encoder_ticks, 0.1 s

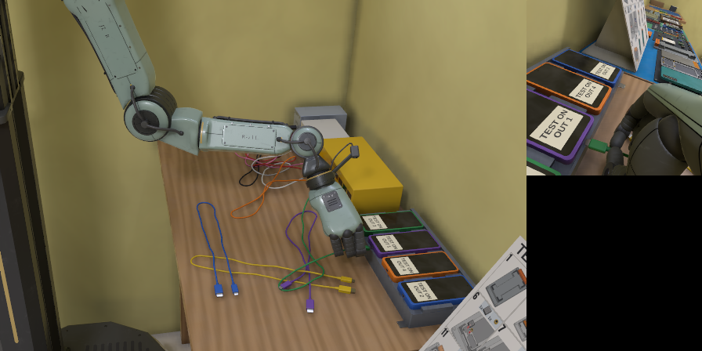R joints 15 15 75 -32 -64 88, 642 -242 37, 34 3 -94, 3 -100 -2, 0, tips 22 47 129, 25 64 131, 8 53 83, -13 49 74. Torso joints 761. Base. Camera 197 -1261 830, 19 85 -49, 98 -19 5
2222,2216,2896,1681,1318,3047,0,22,47,129,25,64,131,8,53,83,-13,49,74,761,0,0,2048

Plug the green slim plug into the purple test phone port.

2224,2213,2900,1682,1317,3045,0,24,56,124,27,55,126,8,53,83,-13,49,73,761,0,0,2048
